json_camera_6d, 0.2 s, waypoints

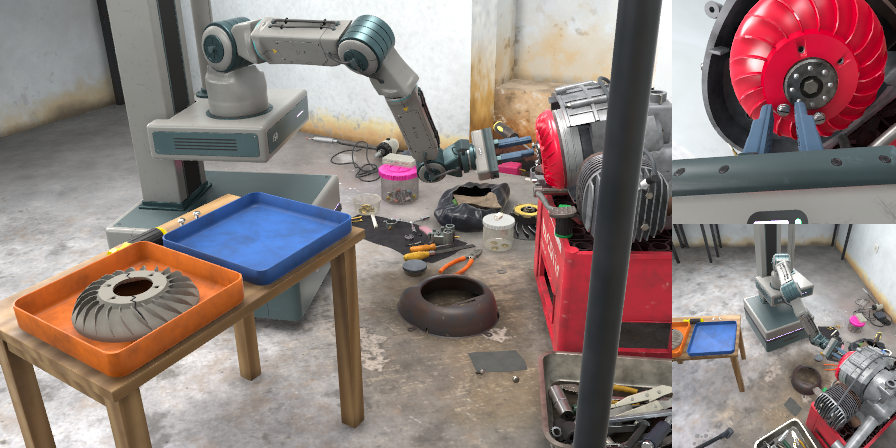R 440 -178 1638, 96 -16 -20, 8 93 -35, 21. Base. Camera 952, -6 -91 -42
{"arm": {"position": [0.440, -0.178, 1.638], "rotation": [-0.249, -0.321, -0.914, 0.084, 0.933, -0.351], "gripper": 0.021}, "base": [0.000, 0.000, 0.000]}

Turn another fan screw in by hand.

{"arm": {"position": [0.440, -0.178, 1.638], "rotation": [-0.195, -0.959, -0.204, -0.173, 0.238, -0.956], "gripper": 0.021}, "base": [0.000, 0.000, 0.000]}
